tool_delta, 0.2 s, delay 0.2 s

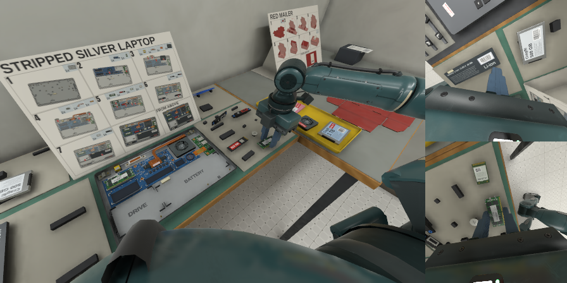R 178 379 376, 0 100 0, 54 0 -84, 29. L -462 292 113, 0 100 -1, 4 1 100, 0. Base. Head -20 46. Camera 402, 0 72 70, 100 0 0

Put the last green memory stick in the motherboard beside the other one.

R498500485500500500489 L500500500500500500501 B500500500
